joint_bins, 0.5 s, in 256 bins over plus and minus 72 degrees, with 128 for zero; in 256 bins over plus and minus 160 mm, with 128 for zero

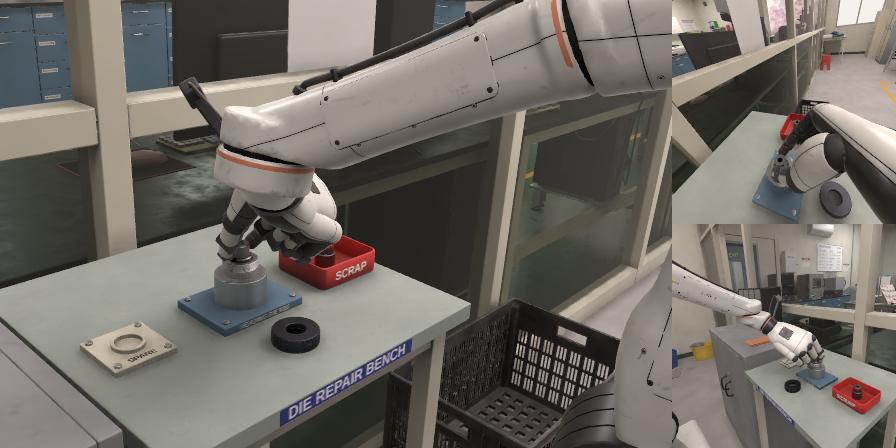R joints -8 -14 130 -78 62 134, 565 -97 94, 64 -5 -77, -8 -100 0, 9, tips 20 45 177, 22 88 179, 9 64 89, -15 61 79, -31 60 72. Torso joints 334. Camera -9 507 453, 54 -76 -37, -80 -59 4

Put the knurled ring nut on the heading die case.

128 127 117 134 139 106 68 129 112 128 128 145 127 128 127 134 128 125 135 129 125 136 128
